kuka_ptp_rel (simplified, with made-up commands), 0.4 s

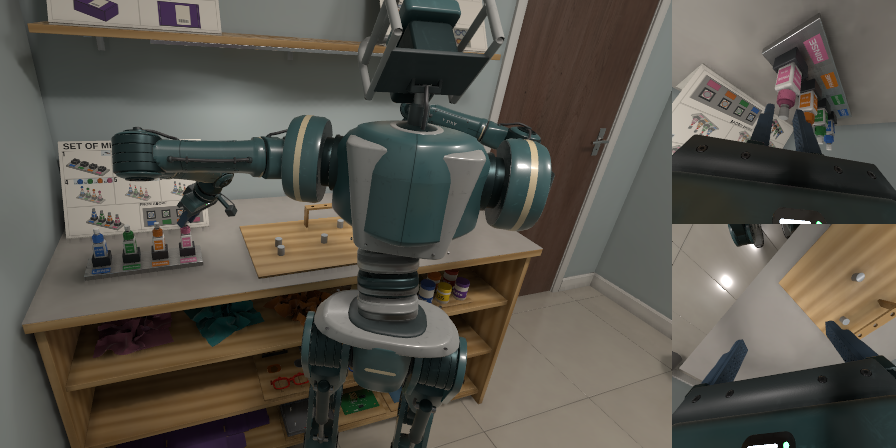R joints 91 14 -79 96 -88 101 -98, 416 3 256, 0 0 -100, 0 100 0, 110. L joints 82 123 -110 131 37 -69 101, 200 590 123, 14 57 -81, -97 24 0, 27. Torso joints 441. Base. Camera -767 36 663, 89 11 -44, 17 -98 8

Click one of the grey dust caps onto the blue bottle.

R: PTP_REL {A1 -0.02, A2 -0.04, A3 -0.03, A4 -0.11, A5 -0.02, A6 -0.01, A7 -0.07}
L: PTP_REL {A1 -0.23, A2 -4.18, A3 4.81, A4 0.76, A5 7.03, A6 -4.87, A7 -3.56}
L: GRIP(41.0)
